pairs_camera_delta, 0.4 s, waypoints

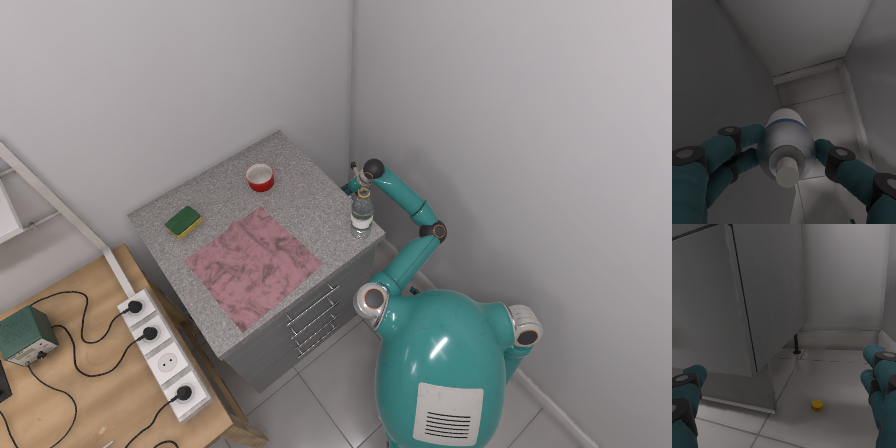R 314 354 1762, -86 -43 28, 51 -70 50, 126, tips 0 -75 146, 12 74 147, -12 74 147. L 56 -115 1539, -30 29 91, 90 -24 38, 41, tips 0 33 145, 12 -24 146, -12 -27 146. Camera 1925, -1 -53 -85

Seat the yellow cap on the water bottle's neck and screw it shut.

R: position x=+0 y=+0 z=+0 thumb thumb_x=+0 thumb_y=+1 thumb_z=+0 index index_x=+0 index_y=-1 index_z=+0 middle middle_x=+0 middle_y=-1 middle_z=+0 | L: position x=+6 y=-10 z=-35 rotation rx=+3.0 ry=-3.6 rz=-2.1 grip=-15 thumb thumb_x=+0 thumb_y=-23 thumb_z=-6 index index_x=+0 index_y=+17 index_z=-6 middle middle_x=+0 middle_y=+18 middle_z=-5
